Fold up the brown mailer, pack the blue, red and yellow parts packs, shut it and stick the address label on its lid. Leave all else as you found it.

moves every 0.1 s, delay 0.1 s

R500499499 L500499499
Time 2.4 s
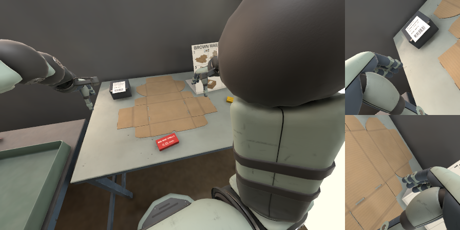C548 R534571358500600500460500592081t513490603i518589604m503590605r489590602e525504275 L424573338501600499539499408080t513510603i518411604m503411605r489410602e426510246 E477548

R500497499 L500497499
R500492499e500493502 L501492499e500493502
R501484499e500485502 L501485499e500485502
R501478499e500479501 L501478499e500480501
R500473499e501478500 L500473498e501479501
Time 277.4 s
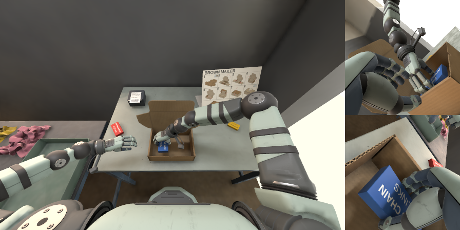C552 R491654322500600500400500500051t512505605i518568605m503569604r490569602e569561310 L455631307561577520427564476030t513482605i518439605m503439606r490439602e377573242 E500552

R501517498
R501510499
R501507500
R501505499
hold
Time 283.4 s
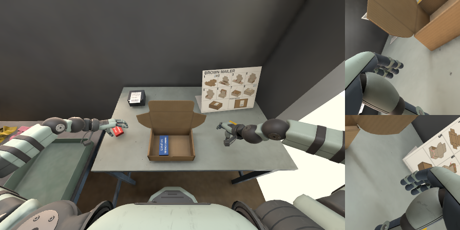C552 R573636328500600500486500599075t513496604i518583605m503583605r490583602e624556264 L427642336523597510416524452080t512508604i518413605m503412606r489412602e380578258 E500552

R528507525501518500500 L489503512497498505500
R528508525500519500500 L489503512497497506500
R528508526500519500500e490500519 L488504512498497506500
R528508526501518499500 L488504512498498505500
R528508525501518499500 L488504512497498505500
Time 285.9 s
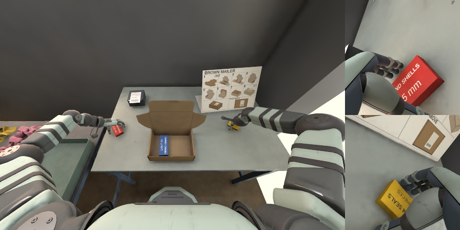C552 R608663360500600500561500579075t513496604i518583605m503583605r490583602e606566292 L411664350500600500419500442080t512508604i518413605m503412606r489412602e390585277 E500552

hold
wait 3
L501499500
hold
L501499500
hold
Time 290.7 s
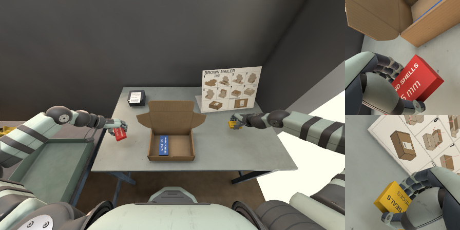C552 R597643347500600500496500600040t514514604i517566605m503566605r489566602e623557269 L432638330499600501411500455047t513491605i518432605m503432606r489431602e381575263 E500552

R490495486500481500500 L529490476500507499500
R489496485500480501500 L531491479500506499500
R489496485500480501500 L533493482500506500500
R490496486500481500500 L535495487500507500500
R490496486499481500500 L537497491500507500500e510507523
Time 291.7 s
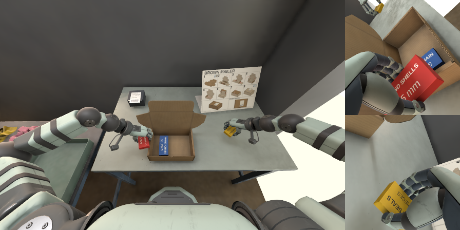C552 R585639333500600500431500572040t513514604i517566605m503566605r489566602e627559259 L469634317500600500403500477047t512491605i518432605m504432606r489431602e388578277 E500552

R489496485499480500500 L538502500500506499500e525509529
R489496485499480500500 L538501500500505500500
R489495486500481500500 L538502500500505500500t501481497
R489495486500481500500 L538502500501506500500
R489496485500480500500 L538502500501506500500
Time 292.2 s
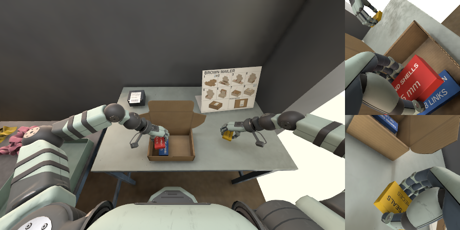C552 R579637326500600500409500542040t513514604i517566605m503566605r489566602e626556260 L489636318500600500401500488047t513491605i518432605m504432606r489431602e401581292 E500552

R489496485500480500500 L538502500500506500500e534506522
R488495486500481500500 L538502500500506500500e535507520
R488495486499481500500 L537502500500506500500
R489496486499482500500 L535501500501505499500
R493497491500488500500 L522500499501503499500
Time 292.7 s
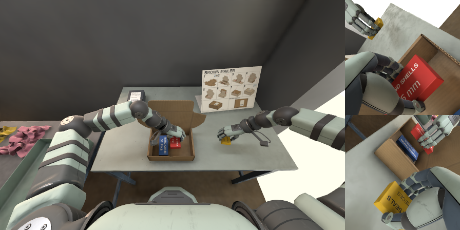C552 R573635319500600500400500508040t513514604i517566605m503566605r489566602e623551265 L510637318500600500400500499047t513491605i518432605m504432606r489431602e419583303 E500552

hold
L499499499500500500500
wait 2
L499499499
hold
R498499498 L498499498
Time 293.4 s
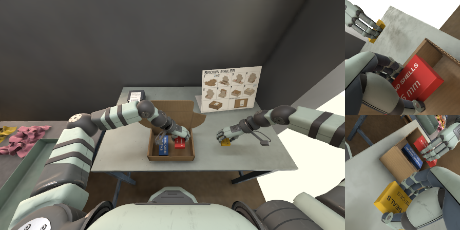C552 R572634317500600500400500501040t513514604i517566605m503566605r489566602e621550267 L513638318500600500400500501047t513491605i518432605m504432606r489431602e425583305 E500552

hold
L498499499
hold
hold
hold
L498513504
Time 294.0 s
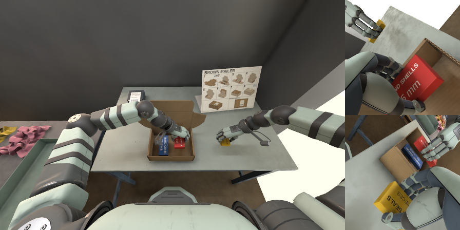C552 R572634317500600500400500501040t513514604i517566605m503566605r489566602e621550266 L513638318500600500400500501047t513491605i518432605m504432606r489431602e424583305 E500552

L498527508
L499535508e505520497
L499534506e505521496
L499535502e506520496
L499533500e505517496
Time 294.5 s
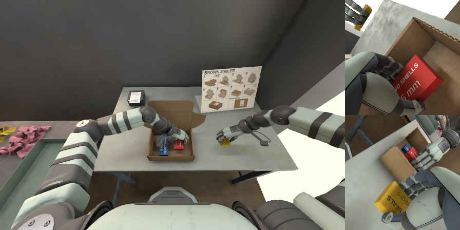C552 R572635317500600500400500501040t513514604i517566605m503566605r489566602e621550266 L513653322500600500400500500047t513491605i518432605m504432606r489431602e426590304 E500552

L499524499e504512497
Rt499518496m501495499r501497500 L499513499e502507498
L499508499e502505499
L499507499
hold
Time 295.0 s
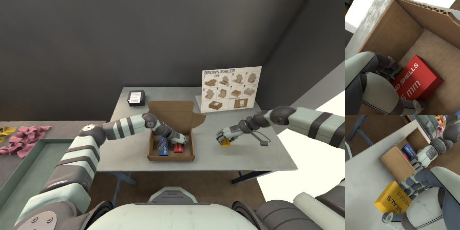C552 R572635317500600500400500501040t513514604i518566605m504566605r490566602e621550267 L513663322500600500400500500047t513491605i518432605m504432606r489431602e427596302 E500552

L499500499
hold
Li499510499r501503499
L499500499t500486498i499507499m500505499r501502499
Lt500495500i500502500m500502500r500501500
Lt500501500i501500500m500499500r499499501
Li501499500
Li500499500m500499500r500499500
Lt500501500i500499500m500499500r500498500
Lt500503500i500497500m500497500r500496500
Lt500507500i500493500m500493500r500493500
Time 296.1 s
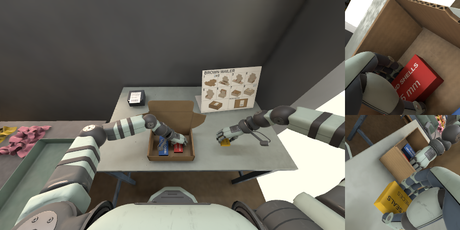C552 R572635317500600500400500501040t513514604i518566605m504566605r490566602e621550267 L513664322500600500400500500051t513494605i518430605m503430606r489429603e427596302 E500552

Rt501518496i499491499 Lt500507500i500492500m500491500r500492499
Lm500492500
Lt500502500m500494499
Lm500498499r500499500
Lm500501500
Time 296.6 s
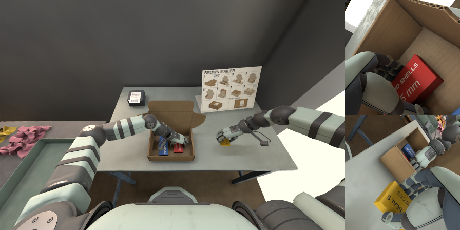C552 R572635317500600500400500501040t513514604i517566605m504566605r490566602e621550267 L513664322500600500400500500068t513501605i518421605m503419605r489421602e427596302 E500552

Lt500499500m500502500
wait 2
L499485499
L499471499
L500465498
L499466495e498485504
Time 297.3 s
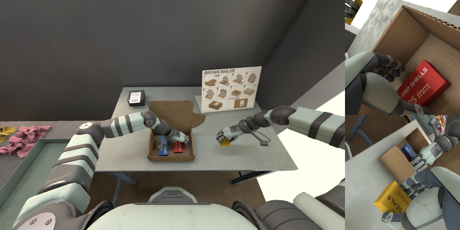C552 R572635317500600500400500501040t513514604i517566605m504566605r490566602e621550267 L513657322500600501400500500066t513500605i518421605m503421605r489421602e426593303 E500552

L499465493e497486503
L499466492e499484504
L499466492e499483504
L497468493
L483480495
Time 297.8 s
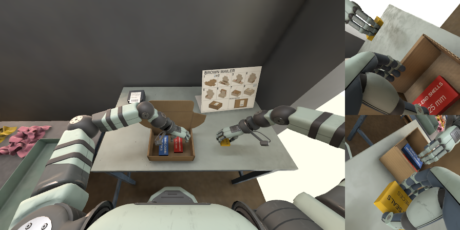C552 R572635317500600500400500501040t513514604i517566605m504566605r490566602e621550267 L513639319500600501400500500066t513500605i518421605m503421605r489421602e424584305 E500552

L469492496
L461499497
R494499499 L460500497e469502482
R478500499 L457499497
R459501500 L453498497
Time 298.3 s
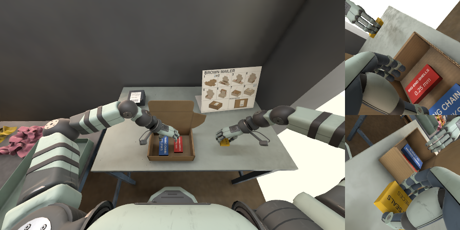C552 R571635317500600500400500501040t513514604i517566605m504566605r490566602e621550267 L496635318500600500400500500066t513500605i518421605m503421605r489421602e411581299 E500552

R449501500 L450498497
R447500500 L449497496
R448500499e479499529 L450497496e471495470
R448500499e476501530 L451497496e475496469
R449501499 L452497496
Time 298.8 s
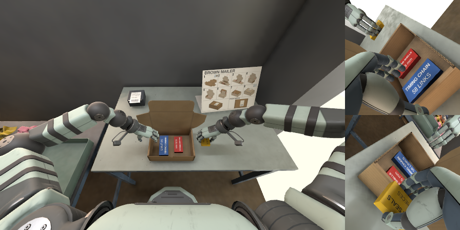C552 R545635318501600500400501501040t513514604i517566605m504566605r490566602e613547280 L470634316500600501400500500066t513500605i518421605m503421605r489421602e393578284 E500552

R449501500 L451497496
R449501500 L451498496
R449500500 L451497497
R450500500 L452497496
R451501500e463506523 L456497496
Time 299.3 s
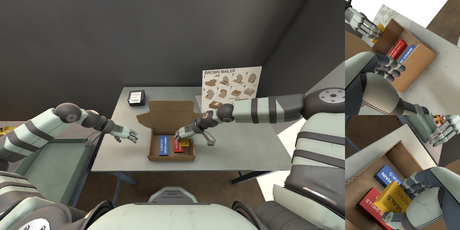C552 R517636319501600500400501501040t513514604i517566605m504566605r490566602e596547296 L444633315500600501400500501066t513500605i518421605m503421605r489421602e383574267 E500552

R455500500 L472498497
R461500500
R464500501
R467499501
R479499500
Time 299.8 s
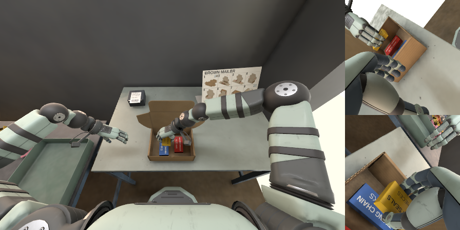C552 R495637320501600500400501501040t513514604i517566605m504566605r490566602e577549305 L435633314500600501400500501066t513500605i518421605m503421605r489421602e381572261 E500552

hold
hold
R502499499500500501500
hold
R501500499
